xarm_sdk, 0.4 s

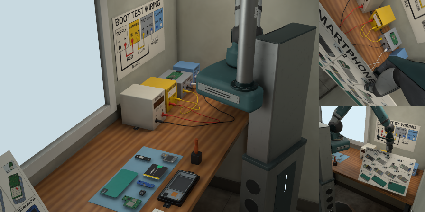R 311 -388 1131, -41 -45 -79, 76 32 -57, 0, tips 16 38 124, 21 50 126, 5 51 125. Base. Camera -763 1199 1755, 66 -61 -45, -69 -72 -4
arm.set_servo_cartesian([311.0, -388.2, 1130.8, -144.2, 12.3, 121.4])
arm.set_gripper_position(0)
arm.move_thumb(15.7, 38.3, 123.9)
arm.move_index(21.4, 50.5, 125.6)
arm.move_middle(4.9, 50.6, 125.0)
base.move(0.0, 0.0, 0.0)

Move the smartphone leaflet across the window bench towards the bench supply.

arm.set_servo_cartesian([321.8, -297.2, 1135.6, -145.8, 11.6, 121.0])
arm.move_thumb(18.5, 67.2, 109.7)
arm.move_index(18.6, 29.4, 115.0)
arm.move_middle(5.0, 41.1, 119.9)
base.move(-0.1, 0.0, 0.0)
